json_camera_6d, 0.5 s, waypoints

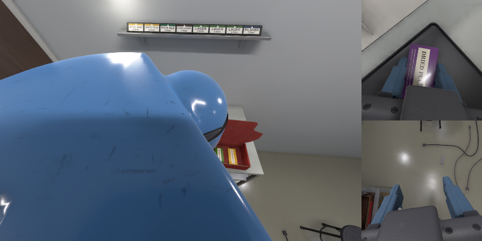R 472 607 423, 58 42 70, 16 78 -61, 70. L -270 -19 989, -47 79 40, -62 -62 49, 49. Base. Head 80 52. Camera 795, 0 -61 -79
{"right": {"position": [0.472, 0.607, 0.423], "rotation": [0.798, -0.468, -0.381, 0.164, 0.775, -0.610], "gripper": 0.070}, "left": {"position": [-0.270, -0.019, 0.989], "rotation": [-0.628, 0.015, -0.778, -0.618, -0.618, 0.486], "gripper": 0.049}, "base": [0.000, 0.000, 0.000], "head": [1.398, 0.909]}

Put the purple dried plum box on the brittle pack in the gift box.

{"right": {"position": [0.472, 0.607, 0.423], "rotation": [0.798, -0.468, -0.381, 0.164, 0.776, -0.610], "gripper": 0.070}, "left": {"position": [-0.256, -0.036, 0.975], "rotation": [-0.642, -0.004, -0.767, -0.576, -0.658, 0.486], "gripper": 0.039}, "base": [0.000, 0.000, 0.000], "head": [1.397, 0.909]}
